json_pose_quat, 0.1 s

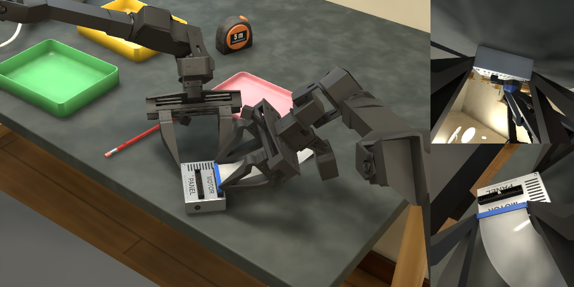R 359 -8 45, -54 55 -64, 73 68 -2, 54. L 377 56 27, -59 -56 -58, 69 -73 0, 59. Camera -224 -427 662, 63 47 -62, 59 -81 -1
{"right": {"position": [0.359, -0.008, 0.045], "rotation": [0.394, -0.365, -0.828, -0.161], "gripper": 0.054}, "left": {"position": [0.377, 0.056, 0.027], "rotation": [0.167, 0.826, 0.329, -0.426], "gripper": 0.059}}

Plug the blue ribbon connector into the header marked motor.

{"right": {"position": [0.359, -0.007, 0.046], "gripper": 0.044}, "left": {"gripper": 0.049}}
